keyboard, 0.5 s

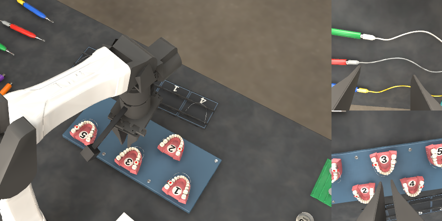R -52 808 435, 0 99 11, -89 -5 46, 13. L -496 818 874, 0 100 -2, -79 1 61, 75. Camera 931, 3 84 54, 100 -4 0

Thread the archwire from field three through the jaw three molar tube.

R> a18 r15 s8 k5 e8 x1
